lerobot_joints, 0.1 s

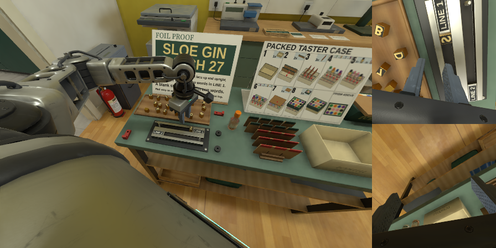R joints 154 85 -128 128 -70 107 -135, 286 -339 256, 0 0 -100, 0 100 0, 110. L joints 66 55 -74 117 -104 92 -36, 386 218 69, 1 0 -100, -100 9 -1, 29. Torso joints 407. Base. Head 31 52. Camera 104 39 453, 53 32 -79, 52 -85 0
{"right_j1.pos": 154.5, "right_j2.pos": 85.3, "right_j3.pos": -128.1, "right_j4.pos": 128.5, "right_j5.pos": -69.6, "right_j6.pos": 107.4, "right_j7.pos": -135.4, "right_grip.pos": 100, "left_j1.pos": 65.6, "left_j2.pos": 55.2, "left_j3.pos": -73.7, "left_j4.pos": 116.8, "left_j5.pos": -104.3, "left_j6.pos": 92.3, "left_j7.pos": -35.8, "left_grip.pos": 26, "t1.pos": 407.5, "forward.pos": 0.0, "left.pos": 0.0, "turn_left.pos": 0.0, "pan.pos": 31.5, "tilt.pos": 52.0}

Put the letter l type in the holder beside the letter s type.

{"right_j1.pos": 154.4, "right_j2.pos": 85.3, "right_j3.pos": -128.2, "right_j4.pos": 128.5, "right_j5.pos": -69.7, "right_j6.pos": 107.4, "right_j7.pos": -135.4, "right_grip.pos": 100, "left_j1.pos": 67.3, "left_j2.pos": 59.7, "left_j3.pos": -75.0, "left_j4.pos": 113.2, "left_j5.pos": -102.2, "left_j6.pos": 89.7, "left_j7.pos": -68.9, "left_grip.pos": 26, "t1.pos": 407.6, "forward.pos": 0.0, "left.pos": 0.0, "turn_left.pos": 0.0, "pan.pos": 31.4, "tilt.pos": 52.0}
